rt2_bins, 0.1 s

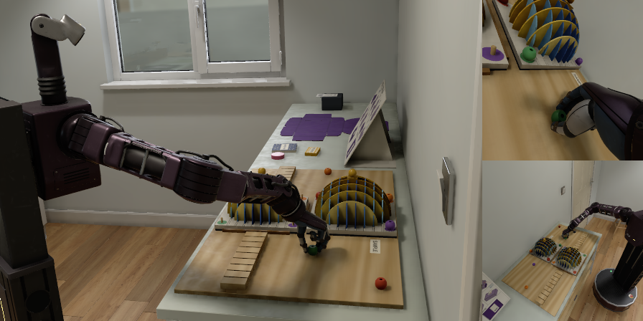R 498 -442 30, 0 0 -100, 93 -37 0, 19, tips 12 23 105, 19 55 106, 4 55 105, -8 32 49, -18 32 46. Base. Camera -431 -1377 683, 58 76 -30, 78 -62 -6

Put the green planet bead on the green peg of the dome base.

0 128 128 128 128 128 128 241 128 128 128 128 128 128 128 128 128 128 128 128 128 128 128 128 128 128
